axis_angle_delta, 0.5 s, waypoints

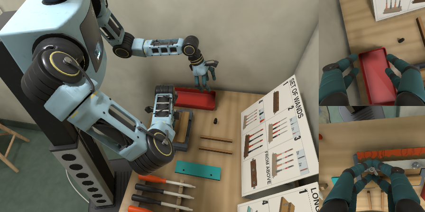R 313 -28 69, 0 0 -100, 38 92 0, 0, tips 19 -4 131, 19 8 131, -19 6 130, -19 -6 131. L 536 172 131, 39 -13 -91, -54 -83 -11, 62, tips 19 39 131, 19 -39 131, -19 -39 131, -19 40 131. Base. Camera 275 -602 837, 1 69 -73, 99 -10 -7

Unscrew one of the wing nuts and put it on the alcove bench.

right position: 0.5 0.0 0.0; rotation: 0.00 0.00 1.00 77.1; thumb: -0.1 0.8 -0.4; index: 0.0 -1.4 -0.7; middle: 0.0 -1.2 -0.5; ring: 0.0 1.2 -0.6
left position: 0.0 0.0 0.0; gripper: 6.3; thumb: 0.0 0.0 -0.1; index: 0.0 0.0 0.0; middle: 0.0 0.0 0.0; ring: 0.0 0.0 -0.1
